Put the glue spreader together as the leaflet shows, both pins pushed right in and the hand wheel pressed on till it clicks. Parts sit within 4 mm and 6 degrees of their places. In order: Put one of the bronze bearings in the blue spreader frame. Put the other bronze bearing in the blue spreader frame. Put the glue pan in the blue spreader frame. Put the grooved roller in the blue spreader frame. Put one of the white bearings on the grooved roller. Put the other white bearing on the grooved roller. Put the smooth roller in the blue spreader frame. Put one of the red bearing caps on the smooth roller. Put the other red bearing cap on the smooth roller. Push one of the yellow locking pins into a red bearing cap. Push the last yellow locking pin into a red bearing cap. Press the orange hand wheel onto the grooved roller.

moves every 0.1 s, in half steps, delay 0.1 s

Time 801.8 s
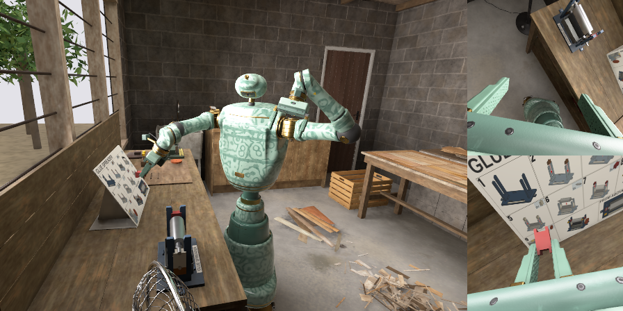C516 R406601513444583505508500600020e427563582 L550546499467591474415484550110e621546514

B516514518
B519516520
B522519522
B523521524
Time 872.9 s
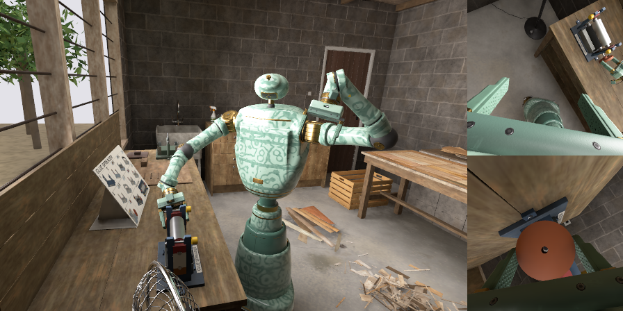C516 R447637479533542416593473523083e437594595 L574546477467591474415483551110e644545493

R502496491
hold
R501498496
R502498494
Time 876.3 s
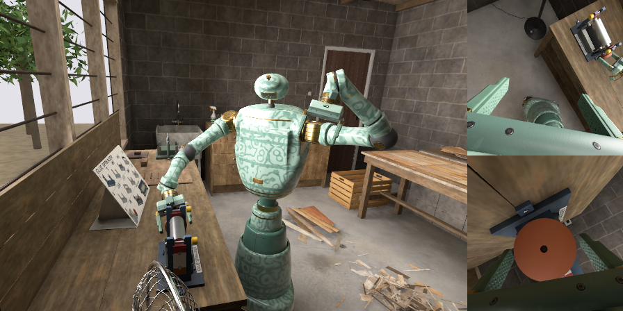C516 R448637473533543416594473523104e441594588 L574546477467591474415483551110e644546493

R500498503
R499498507
R494494523e481492523
R486488543e468486543
R479476568502500501500e452474569
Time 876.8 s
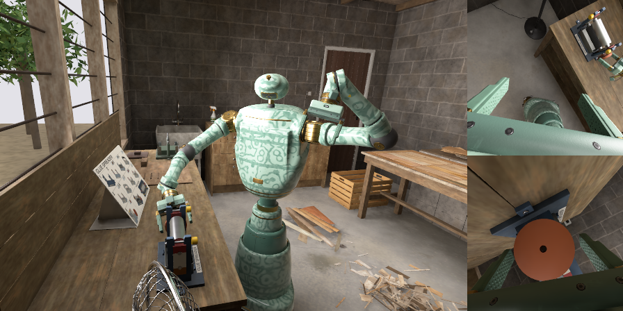C516 R448636475533543416594473523104e439594590 L574546477467591474415483551110e644546493

R477464584503500502500e447460583
R479452588506502505500
R482446580508502506500
R487454564508500506500
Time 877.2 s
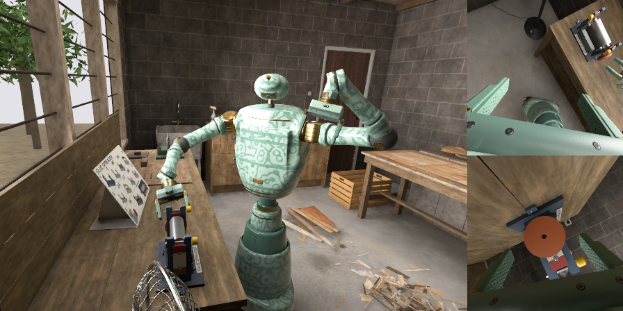C516 R443628492531546417595475521104e426581609 L573546477467591474415483551110e644546493

R491466544505500504500
R495482522503500502500
R499492507
hold
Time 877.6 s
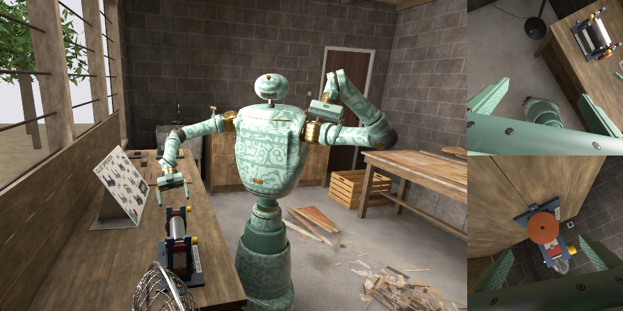C516 R441622500529550418595477520104e424576614 L574546477467591474415483551110e644546493

hold
hold
hold
hold
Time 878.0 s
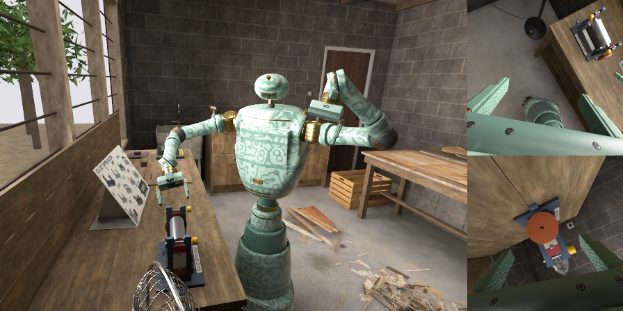C516 R441622500529550418595477520104e424576614 L574546477467591474415483551110e644546493

hold
hold
hold
hold
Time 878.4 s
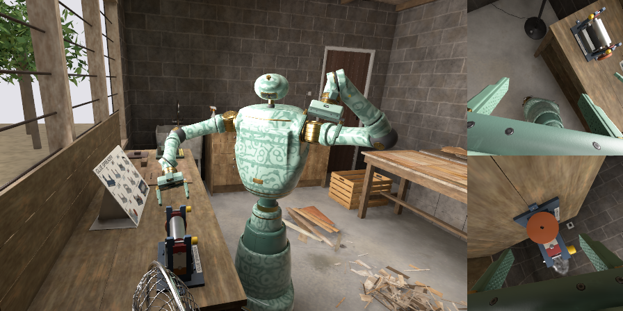C516 R441622500529550418595477520104e424576614 L574546477467591474415483551110e644546493

done
